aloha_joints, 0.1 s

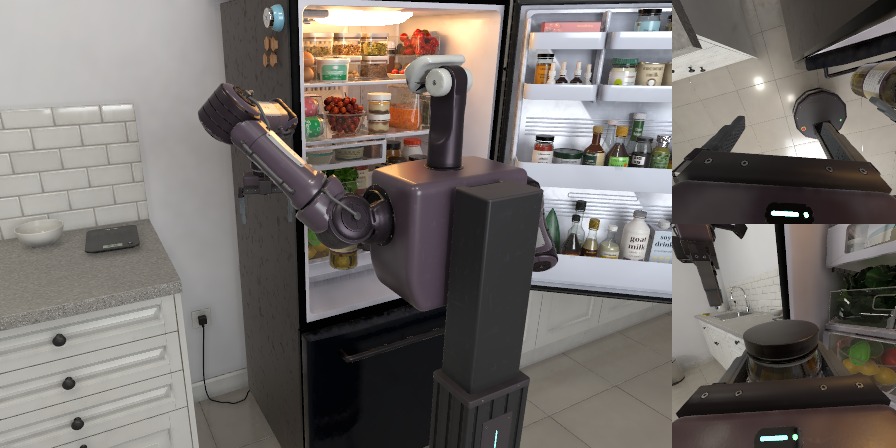R joints 14 44 -57 130 16 -18 -149, 457 39 1055, 72 69 0, 69 -72 0, 83. L joints 152 39 -140 108 -74 41 -56, 456 252 1130, 0 0 -100, -34 -94 0, 110. Torso joints 735. Camera -762 672 1572, 84 -43 -34, -46 -89 0
[2.661, 0.680, -2.443, 1.880, -1.291, 0.715, -0.981, 1.00, 0.251, 0.767, -1.003, 2.273, 0.272, -0.312, -2.599, 0.76, 0.735]

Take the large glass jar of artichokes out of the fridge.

[2.659, 0.680, -2.444, 1.880, -1.290, 0.714, -0.980, 1.00, 0.308, 0.661, -1.061, 2.204, 0.186, -0.295, -2.608, 0.67, 0.735]
